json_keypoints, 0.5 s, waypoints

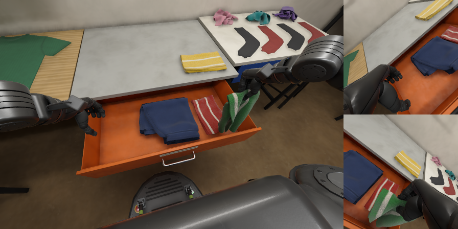R 361 -367 290, -10 2 -99, 99 0 -10, 3, tips 9 32 124, 21 49 125, 2 50 127, -13 49 122, -28 49 109. L 376 167 264, -17 -9 -98, -97 19 15, 61, tips 15 -9 124, 21 -85 125, 4 -85 125, -12 -85 121, -28 -87 109. Base. Head -14 52. Camera 123 -19 651, 50 -15 -85, -24 -97 3
{"right": {"points": [373.2, -369.4, 409.6, 349.4, -366.9, 291.4, 372.6, -366.9, 289.1], "thumb": [9.1, 31.6, 123.7], "index": [21.4, 49.4, 125.4], "middle": [2.1, 50.4, 127.1], "ring": [-12.8, 48.9, 122.1], "little": [-27.9, 49.2, 109.3]}, "left": {"points": [395.7, 178.1, 381.7, 336.7, 174.9, 269.7, 415.0, 159.3, 258.0], "thumb": [15.0, -8.9, 124.1], "index": [21.0, -84.5, 125.5], "middle": [4.2, -84.7, 125.2], "ring": [-12.4, -84.6, 121.2], "little": [-27.5, -86.9, 109.2]}, "base": [0.0, 0.0, 0.000], "head": [-0.248, 0.899]}

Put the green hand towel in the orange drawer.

{"right": {"points": [373.1, -369.5, 359.6, 351.0, -366.9, 241.3, 370.9, -366.9, 239.2], "thumb": [20.7, 73.1, 103.2], "index": [18.0, 25.3, 112.9], "middle": [5.5, 35.7, 118.9], "ring": [-12.3, 47.6, 121.4], "little": [-27.5, 49.8, 109.3]}, "left": {"points": [396.6, 178.2, 381.3, 337.6, 174.8, 269.4, 415.7, 159.3, 257.7], "thumb": [14.9, -8.9, 124.1], "middle": [4.1, -84.5, 125.2]}, "base": [0.6, 0.2, 0.000]}
